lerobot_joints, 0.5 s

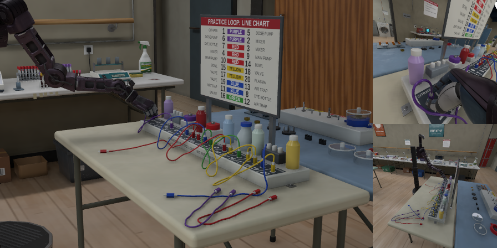R joints 24 10 55 63 -16 -34 47, 476 -542 64, 54 -3 -84, 3 -100 5, 7, tips 12 25 105, 13 54 105, 5 36 62, -8 34 55, -18 33 50. Torso joints 747. Base. Camera -1325 -1784 526, 84 50 -22, 51 -86 0
{"j1.pos": 23.9, "j2.pos": 10.0, "j3.pos": 54.7, "j4.pos": 62.6, "j5.pos": -16.1, "j6.pos": -34.4, "j7.pos": 47.1, "grip.pos": 9, "thumb_x.pos": 12.4, "thumb_y.pos": 25.5, "thumb_z.pos": 104.6, "index_x.pos": 13.0, "index_y.pos": 54.1, "index_z.pos": 105.0, "middle_x.pos": 5.5, "middle_y.pos": 36.2, "middle_z.pos": 62.1, "ring_x.pos": -8.5, "ring_y.pos": 33.8, "ring_z.pos": 55.5, "little_x.pos": -17.9, "little_y.pos": 32.9, "little_z.pos": 49.7, "t1.pos": 747.2, "forward.pos": 0.0, "left.pos": 0.0, "turn_left.pos": 0.0}

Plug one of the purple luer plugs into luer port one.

{"j1.pos": 23.9, "j2.pos": 10.0, "j3.pos": 54.7, "j4.pos": 62.6, "j5.pos": -16.1, "j6.pos": -34.5, "j7.pos": 47.1, "grip.pos": 0, "thumb_x.pos": 13.1, "thumb_y.pos": 32.9, "thumb_z.pos": 102.8, "index_x.pos": 13.5, "index_y.pos": 45.6, "index_z.pos": 103.8, "middle_x.pos": 5.4, "middle_y.pos": 36.6, "middle_z.pos": 61.9, "ring_x.pos": -8.5, "ring_y.pos": 33.8, "ring_z.pos": 55.6, "little_x.pos": -17.4, "little_y.pos": 33.0, "little_z.pos": 49.1, "t1.pos": 747.2, "forward.pos": -0.1, "left.pos": -0.1, "turn_left.pos": 0.0}
